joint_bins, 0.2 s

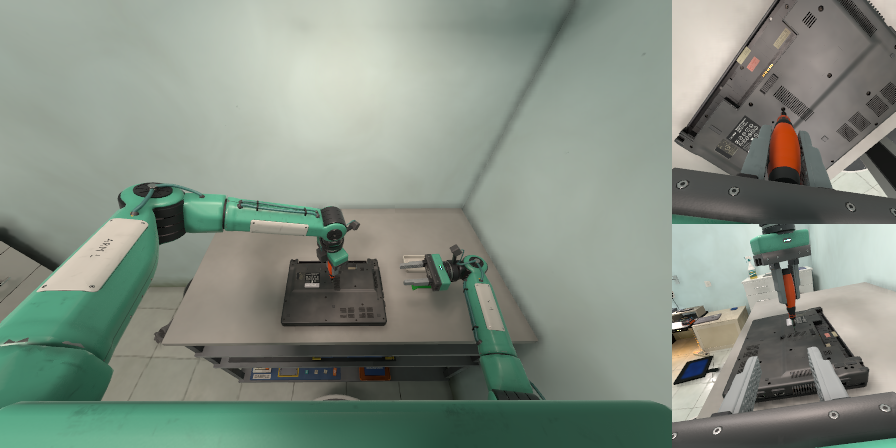R joints 10 18 6 79 -81 99 -90, 526 -229 118, -1 99 -12, 100 1 0, 50. L joints 81 17 -107 93 80 -72 -161, 543 11 128, 0 0 -100, -86 -51 0, 26. Torso joints 766. Base. Head 0 46. Camera 136 -1 758, 69 0 -72, 0 -100 0

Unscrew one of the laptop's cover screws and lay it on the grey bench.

128 128 128 128 128 128 128 116 127 128 128 127 127 129 128 0 128 128 128 128 128 128
